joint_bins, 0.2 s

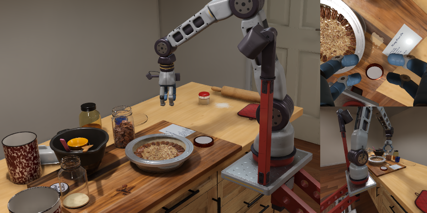R joints -18 11 114 0 55 72, 690 136 209, 0 0 -100, 57 -82 0, 44, tips 18 -30 131, 18 30 130, -18 30 131, -18 -30 131. Torso joints 453. Base. Camera -502 1414 890, 65 -67 -37, -73 -68 -5

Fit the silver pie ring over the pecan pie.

done
